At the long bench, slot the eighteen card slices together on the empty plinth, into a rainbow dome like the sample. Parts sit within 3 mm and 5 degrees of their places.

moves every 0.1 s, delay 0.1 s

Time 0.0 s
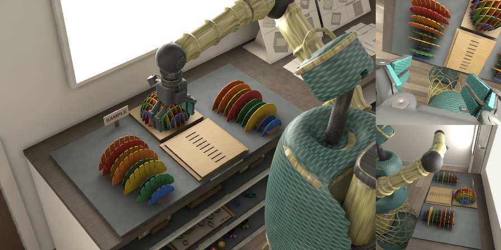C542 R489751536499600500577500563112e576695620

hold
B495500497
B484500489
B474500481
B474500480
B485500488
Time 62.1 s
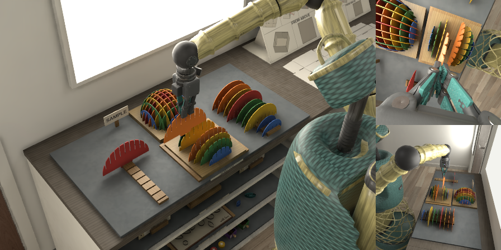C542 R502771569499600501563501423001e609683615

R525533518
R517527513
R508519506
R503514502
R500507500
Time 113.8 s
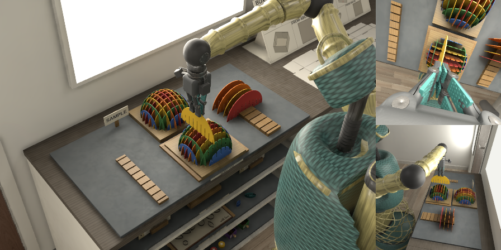C542 R509767566500600501577500563002e611699629

hold
hold
hold
R500503499
R499506499
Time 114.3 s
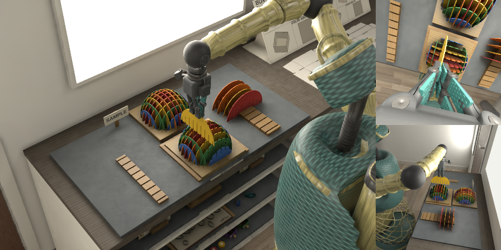C542 R509768566500600501577500563002e611700629

R499508500
R500509500
R500511500
R500514500
R500518500
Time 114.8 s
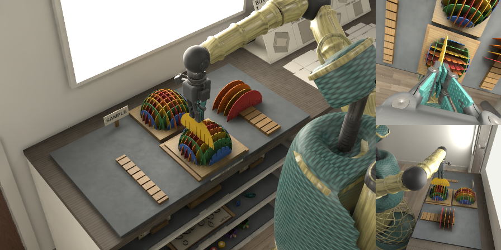C542 R509774566500600501577499563002e609702630

R500521500
R500523500500500501500
R500522500
R500519500
R500517499
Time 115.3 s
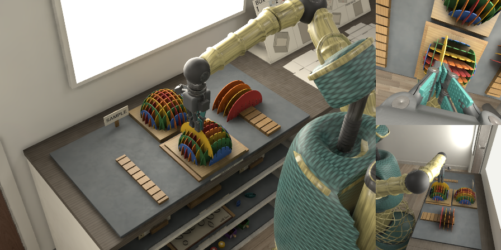C542 R509785566499600501577500563002e608706632

R500513499
R500508500
R500503500
hold
hold
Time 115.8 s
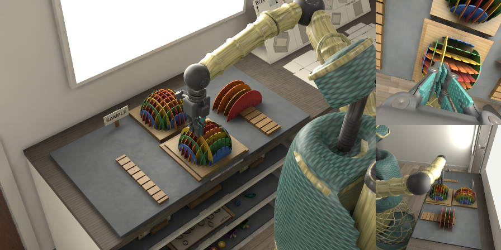C542 R509790566499600501577500563002e606709633

R500500500500500500510
hold
R500497500
R500493500
R502491503500501500500
R506494508500503500500
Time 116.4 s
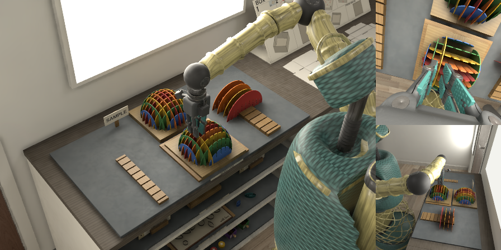C542 R509788566499600501577500563016e607708633

R513497518500509500500
R520499529500516499500
R525499537500522499500
R528500541500527500494
R529500542500529500500
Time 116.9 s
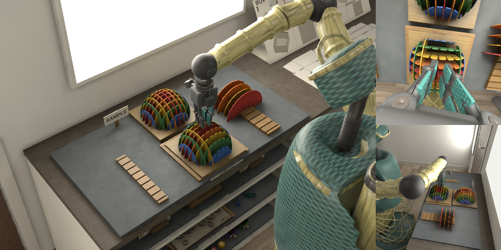C542 R518787580500600500592500540016e625707637

R529500542500530500500
R527500540500530499500
R526500539501530499500
R526500538501530499500
R527500539500530500500
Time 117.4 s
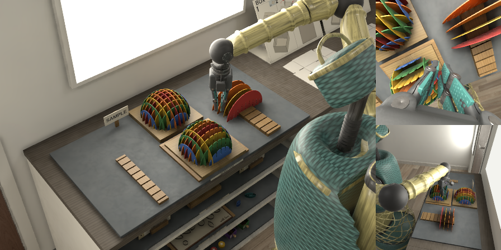C542 R532787600500600500599500490010e643706639

R528499540500530500500e539504501
R528499542501530499500e537504500
R528500542501528499500e535505499
R527500540500525499500
R523502534500520500500
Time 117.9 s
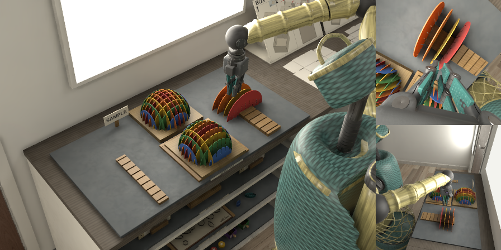C542 R547787622500600500579500439010e664708640

R516505524501513500500
R508510512501507499500
R502513504
R500512500
hold
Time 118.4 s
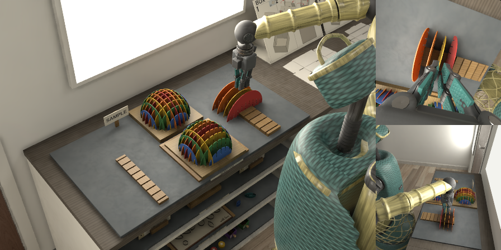C542 R555791634500600500563500423010e673711640

hold
hold
hold
R500505500
R500510500
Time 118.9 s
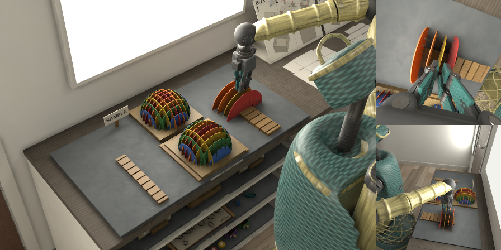C542 R555792634500600500564500423010e672711640

R499512499
R499511499500500500490
hold
R500502500
hold
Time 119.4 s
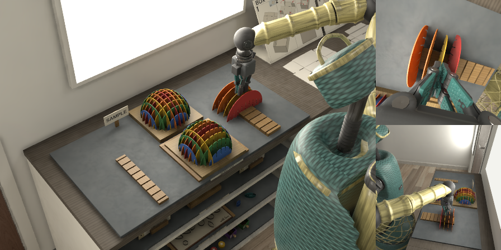C542 R555797634500600500564500423002e671713641

R500500500
R500495500
R499487499
R495476496
R490467492
R484459486
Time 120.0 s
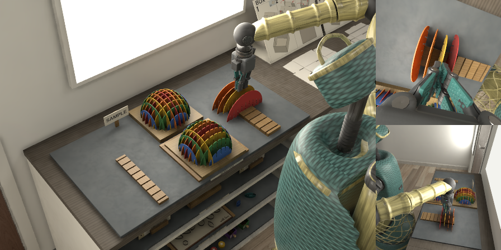C542 R554790633500600500564500423002e672711640

R479456481
R477458478500496500500
R478465475500490500500
R481474474500481500500
R483482473500474500500
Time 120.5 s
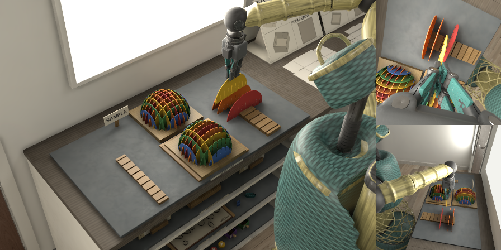C542 R543769622500600501571500430002e662700635

R486489473499471500500
R487493473499470500500
R489496474499470500500e484506505
R489498474500470500500
R490499474500470501500
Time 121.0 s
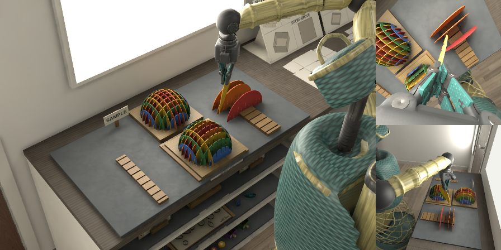C542 R536764607500600500598500478002e653699636

R490500473499470501500
R490500473499470500500
R489500473500470500500
R489500471500470500500
R489500470500471500500
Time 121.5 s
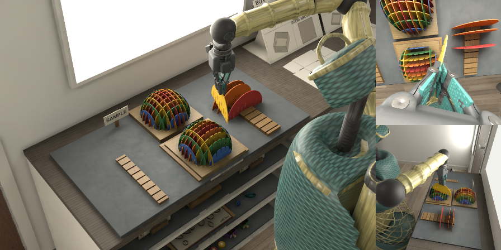C542 R530764593500600501594500534002e643701637

R489500471500476500500
R490500473499481500500
R493502481499490500500
R496506490500497500500
R499509497
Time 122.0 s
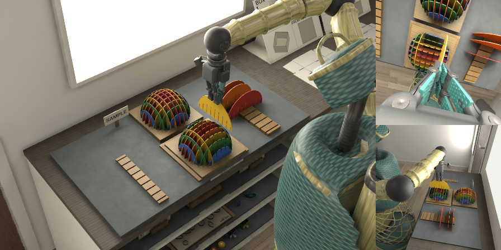C542 R525764580500600501577500563002e632702636

R500510499
R500507500
hold
hold
hold
R501502500
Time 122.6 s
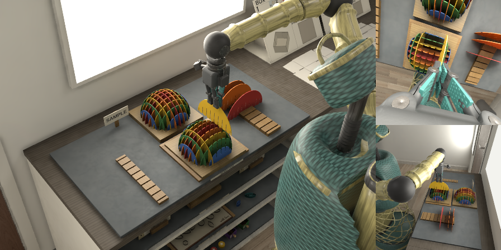C542 R525768579500600501577500563002e630703636

R501505500
R500508500
R500509500
R500512500
R500515500
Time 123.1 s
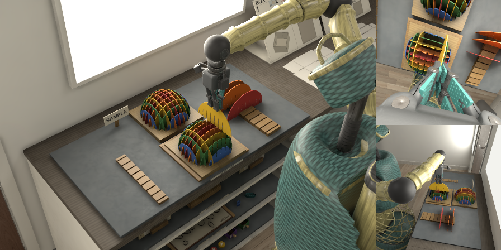C542 R525772580500600501577500563002e630704637

R500519499
R500521499
R500522500
R500521500
R500519500
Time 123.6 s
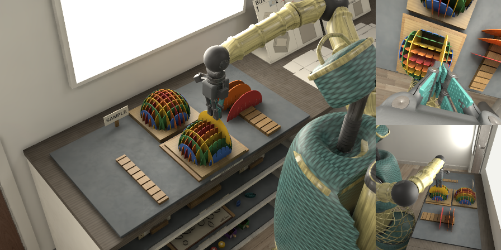C542 R525782580500600501577500563002e628708639

R500517500
R500512499
R500507500
R500503500
hold
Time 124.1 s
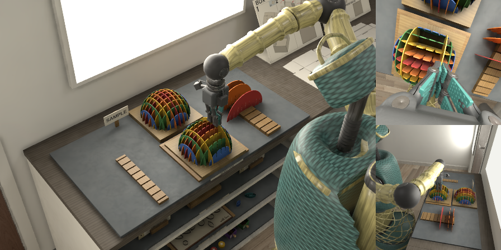C542 R525789580500600501577500563002e627712640

hold
hold
R500500500500500500510
hold
R499497500
R498493501
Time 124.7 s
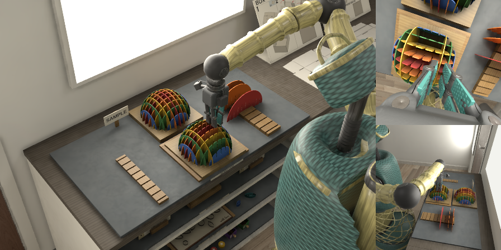C542 R525789580500600501577500563016e627712640

R494492508
R489494520
R492497530500506500500
R503499537500516500500
R514500538500525500500e529503506
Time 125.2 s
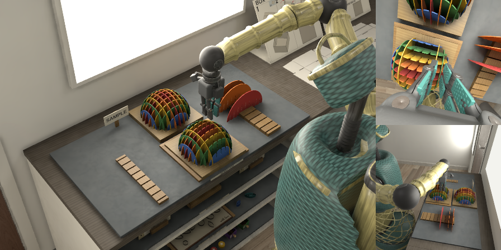C542 R522787589500600500581500558016e628712641

R518500536500529500494
R519500533501530500500
R518499530501530500500
R518500529501530500500
R517500530500530500500
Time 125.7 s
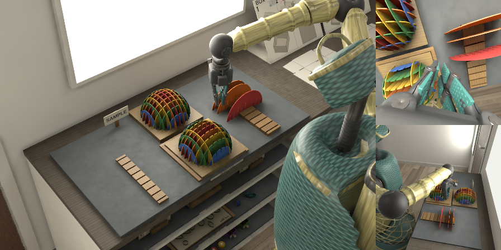C542 R532786608500600500600500507010e644712642

R516500530500530500500
R517499529500530499500
R517499530501530499500
R518500531501530500500
R519500532500529500500
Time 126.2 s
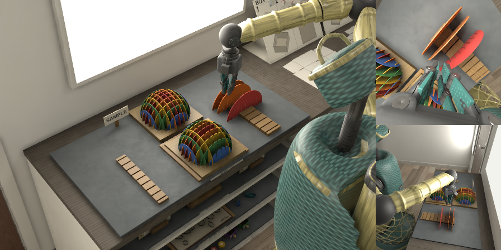C542 R542787626500600500585500448010e660711642

R519500533500527500500e523505500
R516501529500521499500
R512502520501513499500
R507505511501506500500
R502509504
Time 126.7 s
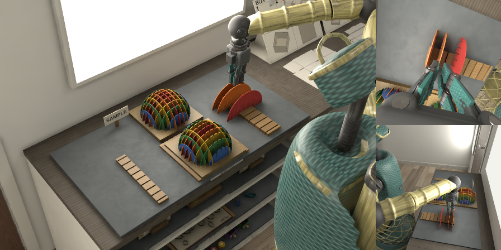C542 R550787639500600500564500423010e668712641

R500509501
hold
hold
hold
hold
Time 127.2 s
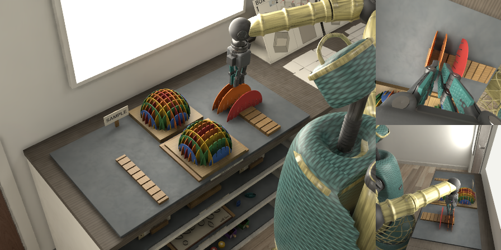C542 R550790639500600500563500423010e669714642

R500505500
R500510499
R500513499
R500512500500500500490
R500507500
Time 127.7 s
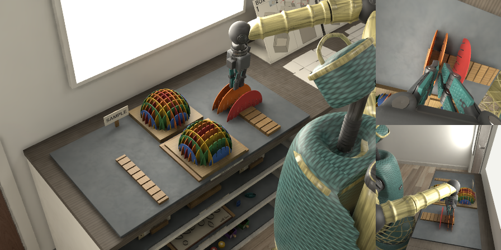C542 R550795639500600500563500423010e668715643

hold
hold
R500498499
R500493500
R499487499
R495479496
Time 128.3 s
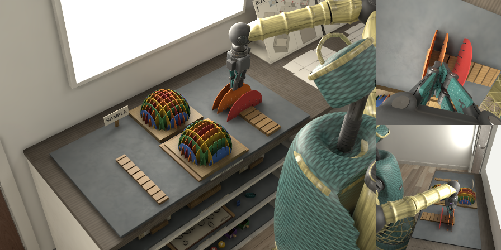C542 R550794639500600500563500423002e668715643

R491472492
R484465487500500499500
R477459482
R474458478
R474461475500498500500
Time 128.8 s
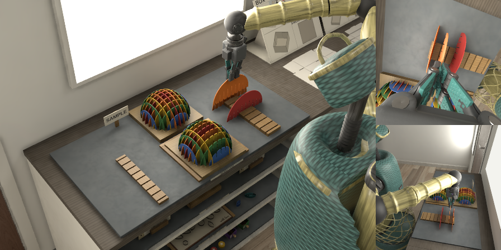C542 R544778634500600500563500423002e663707639

R476467471500489500500
R477474468500479500500
R480481466500474500500
R483488465499472501500
R486494466499471501500
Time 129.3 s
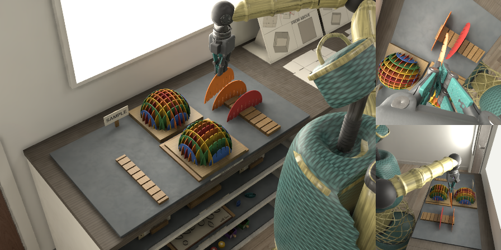C542 R531762618501600501581500442002e649698635

R487498467499471500500e481506502
R488500467500471500500
R488500468500471500500
R489500468499471500500
R488500467499471500500
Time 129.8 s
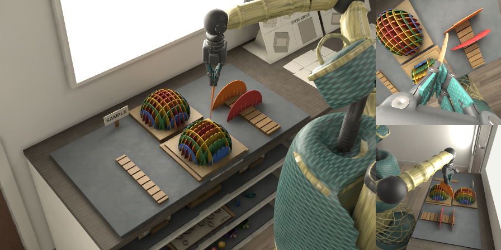C542 R523760599500600501600500498002e636700636

R488500466500472500500
R488500465500472500500
R487500463499472500500
R486500463499473500500
R488500466500479500500
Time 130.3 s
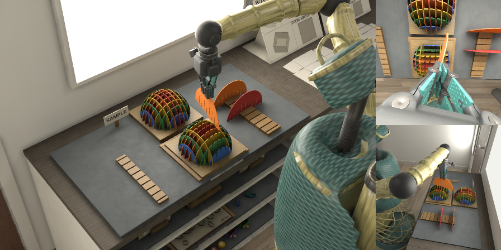C542 R517760580500600501587500550002e622702634

R490500472500487501500
R494502482499494501500
R497506492
R499509498
R500510500
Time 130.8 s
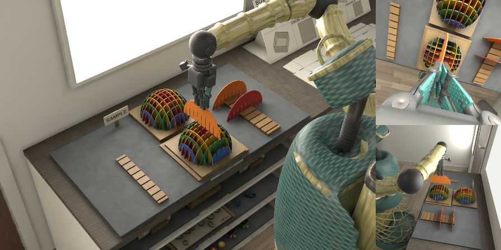C542 R513762569499600500577501564002e616703632

R500506500
R500502500
hold
hold
R500503500
R500506500501500500500
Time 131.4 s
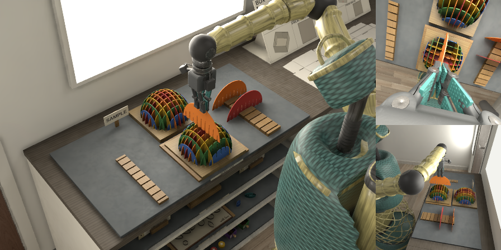C542 R513765569499600500577501564002e616703633

R500509500
R500510499
R500513499
R499516500
R499520500
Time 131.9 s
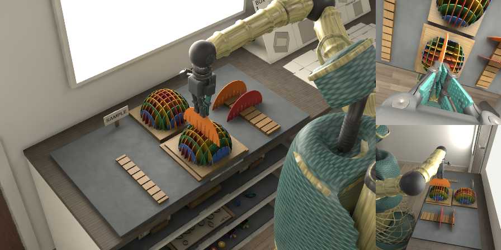C542 R513771569499600501577500564002e615705633

R500523500
R500524500
R500524500
R500522500
R500519500
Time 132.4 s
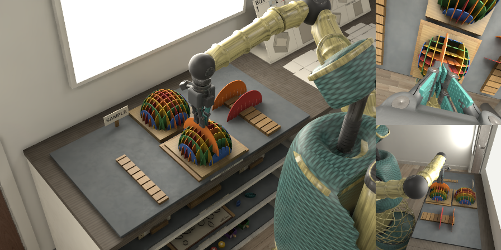C542 R513783570499600501577500564002e612710635

R500514499
R500509499
R500504500
hold
hold
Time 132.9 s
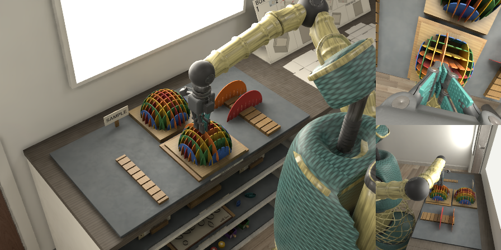C542 R513789570499600501577500564002e611713636

hold
R500500499500500499510
hold
R500497500500500500500
R500492500
R502491503500501500500
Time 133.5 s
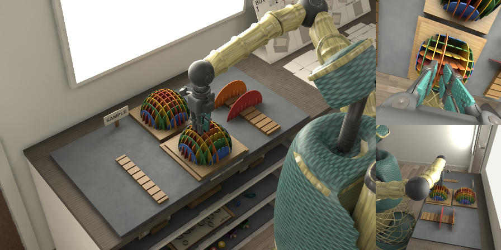C542 R513788570500600501577500564016e611713636

R504494509500504500500
R508498521500509500500
R514499533500516500500
R518500542500523500500
R520500546500527500494
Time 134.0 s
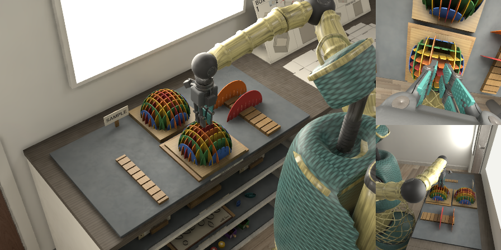C542 R517785580500600500587500549016e623712639

R520500547500529500500e539502509
R520500546501530500500e536502507
R519500545501530499500
R519500544500530499500
R518499544500530500500
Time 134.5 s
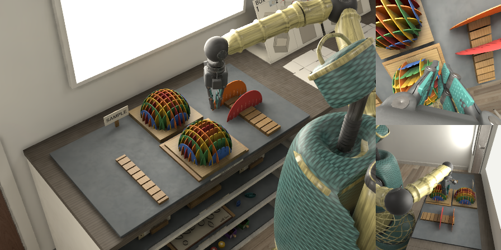C542 R528786605500600500600500496010e643712643

R519499544501530500500
R519500544501530499500
R519500546501530499500
R520500547501528500500
R520499546500526500500
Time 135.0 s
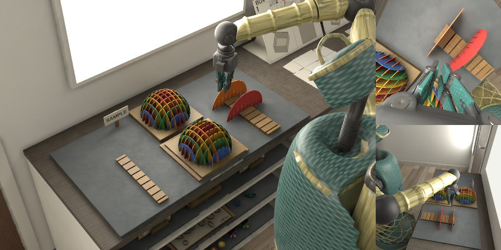C542 R539786630500600500582500443010e659713643

R516501538500520500500
R510504526501513500500
R506508514501506499500
R502511505501502499500
R500511500
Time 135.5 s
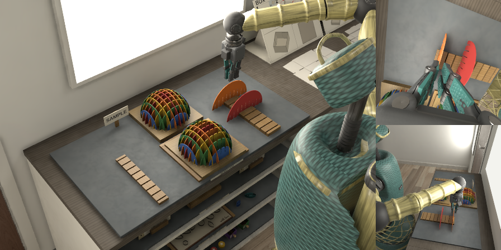C542 R545787645500600499564499423010e664715643

hold
hold
hold
hold
R499505500
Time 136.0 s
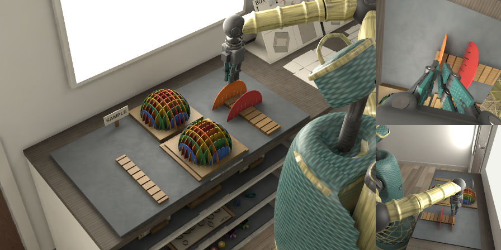C542 R545790645501600500563500423010e664715643

R500510500
R500513500
R500511500500500501490
R499506500
hold
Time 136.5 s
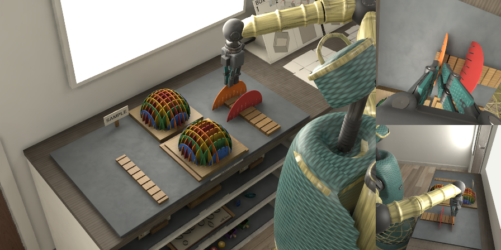C542 R545795645500600500563500423008e664717644

R500500499
R500499499
R500494500e501501500
R499485500e501498499
R500472500
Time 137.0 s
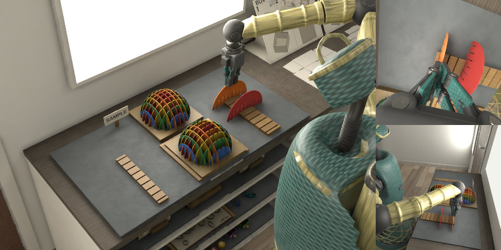C542 R545795645500600500563500423002e664718644

R499461499
R499451497
R497447494500499499500
R494451484500493499500
R490460472500486500500
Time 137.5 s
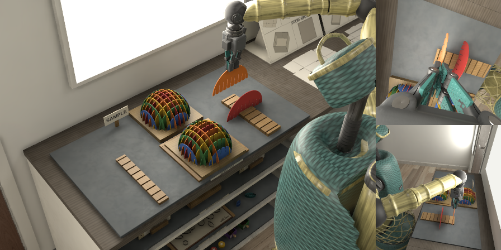C542 R545773644500600500564500423002e665709640

R487474463500478500500
R485486458500473500500
R485496458499470500500
R485499459499470500500
R486500461499470500500e480504503
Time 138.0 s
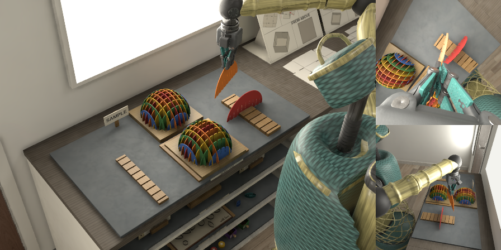C542 R538760625500600501590500456002e658703638

R486500461499470500500
R487501462499470500500
R487500462499470500500
R486500461500470500500
R485500460500470500500
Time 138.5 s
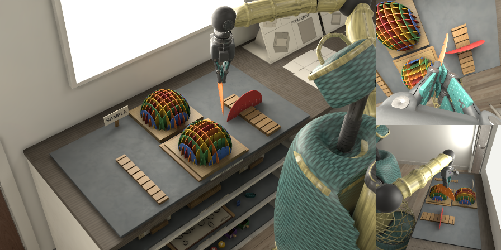C542 R531760604500600500599500511002e646704639

R485499457499470500500
R485499456499472501500
R486500460499478501500
R488501468499486500500
R493503480500493500500
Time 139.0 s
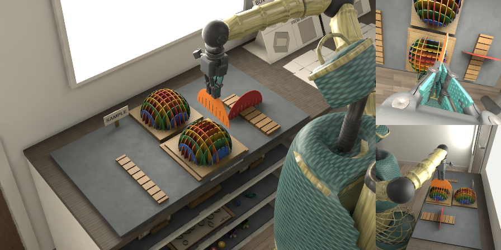C542 R523760582500600500581500559002e630704637

R497505490
R499508496
R500510499
R500507500
hold
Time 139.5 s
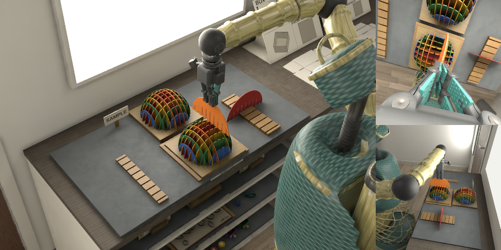C542 R521764576500600500577500564002e625704636

hold
hold
R500503500
R500506500
R500509500
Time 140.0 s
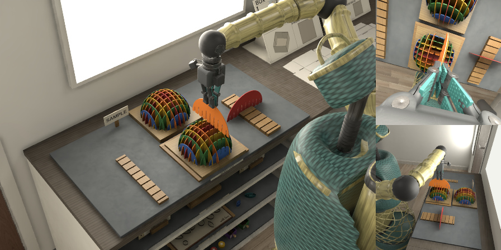C542 R521765576500600500577500564002e625705636

R500510500
R500513500
R500517500
R499521500
R500523500
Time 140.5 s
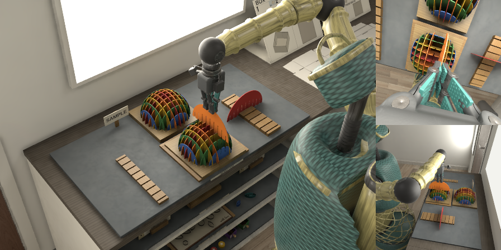C542 R521774576500600500577500563002e624708638

R500524500
R500523500
R500521499
R500519499
R500514500
